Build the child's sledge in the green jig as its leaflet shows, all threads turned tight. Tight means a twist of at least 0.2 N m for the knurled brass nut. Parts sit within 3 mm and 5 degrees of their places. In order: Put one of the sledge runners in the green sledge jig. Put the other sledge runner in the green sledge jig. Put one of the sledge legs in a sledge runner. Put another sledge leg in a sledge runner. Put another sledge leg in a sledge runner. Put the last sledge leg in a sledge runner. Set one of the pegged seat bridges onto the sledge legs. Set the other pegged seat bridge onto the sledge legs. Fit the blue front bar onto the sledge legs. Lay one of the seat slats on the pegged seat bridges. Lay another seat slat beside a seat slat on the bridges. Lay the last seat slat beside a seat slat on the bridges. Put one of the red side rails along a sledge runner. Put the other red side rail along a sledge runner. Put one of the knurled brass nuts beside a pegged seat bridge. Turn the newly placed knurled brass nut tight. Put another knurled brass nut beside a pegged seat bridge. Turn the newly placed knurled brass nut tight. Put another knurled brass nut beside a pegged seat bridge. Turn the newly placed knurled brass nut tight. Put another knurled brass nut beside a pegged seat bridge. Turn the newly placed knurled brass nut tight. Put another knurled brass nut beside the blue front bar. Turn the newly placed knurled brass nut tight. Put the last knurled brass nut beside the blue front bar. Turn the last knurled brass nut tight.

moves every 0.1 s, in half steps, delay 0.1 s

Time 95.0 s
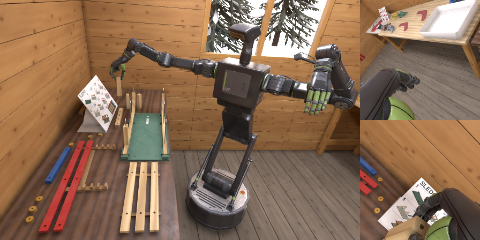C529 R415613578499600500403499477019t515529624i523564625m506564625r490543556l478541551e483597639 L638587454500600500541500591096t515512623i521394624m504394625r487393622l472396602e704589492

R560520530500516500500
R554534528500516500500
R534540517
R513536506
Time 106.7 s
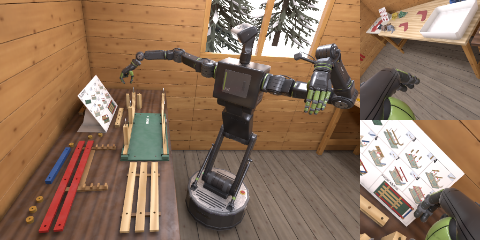C529 R408651659501600499403501476035t515522624i523572625m507572626r490540566l478539559e506594669 L638587455500600500541500591096t515512623i521394624m504394625r487393622l472396602e704589492

R498572510
R502558500
R502540498
R502520498500500500500
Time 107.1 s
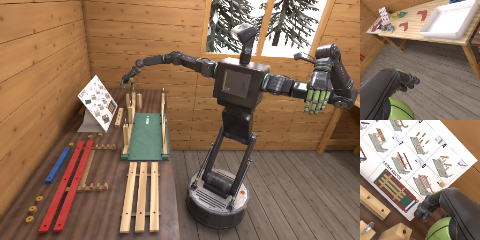C529 R407665662500600500403500475035t515522624i523572625m507572626r490540566l478539559e503598667 L638587455500600500541500591096t515512623i521394624m504394625r487393622l472396602e704589492

hold
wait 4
R502498498
R502498496
hold
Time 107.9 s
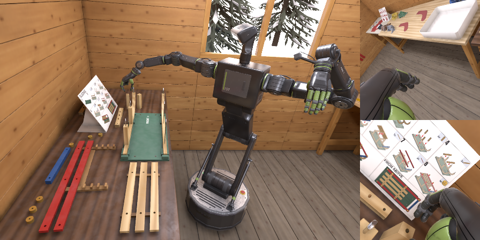C529 R407667662500600500403500475035t515522624i523572625m507572626r490540566l478539559e502599666 L638587455500600500541500591096t515512623i521394624m504394625r487393622l472396602e704589492

hold
hold
R500516498
R498536498
